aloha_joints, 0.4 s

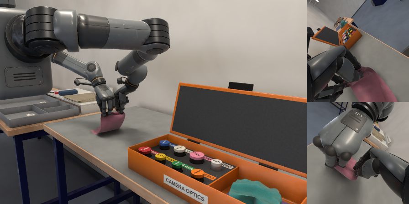R joints 80 46 -90 104 102 -36 -20, 499 49 110, -8 1 -100, 8 100 0, 0, tips 15 39 125, 24 53 125, 6 53 125, -14 43 56. L joints 64 67 -86 110 -68 35 118, 416 44 108, 9 -5 -100, 10 99 -4, 0, tips 16 -26 123, 23 -42 122, 6 -42 122, -14 -43 56. Torso joints 735. Camera -159 -885 397, 67 71 -21, 73 -68 0
[1.112, 1.178, -1.502, 1.921, -1.191, 0.616, 2.063, 0.00, 0.016, -0.026, 0.123, 0.023, -0.042, 0.122, 0.006, -0.042, 0.122, -0.014, -0.043, 0.056, 1.395, 0.798, -1.569, 1.813, 1.783, -0.628, -0.349, 0.00, 0.015, 0.039, 0.125, 0.024, 0.053, 0.125, 0.006, 0.053, 0.125, -0.014, 0.043, 0.056, 0.735]

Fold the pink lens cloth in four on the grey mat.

[1.142, 1.043, -1.550, 1.860, -1.277, 0.561, 2.173, 0.00, 0.019, -0.038, 0.120, 0.023, -0.039, 0.120, 0.006, -0.039, 0.120, -0.013, -0.042, 0.057, 1.329, 0.872, -1.569, 1.838, 1.789, -0.620, -0.437, 0.01, 0.019, 0.061, 0.117, 0.023, 0.041, 0.121, 0.006, 0.043, 0.120, -0.013, 0.042, 0.057, 0.735]
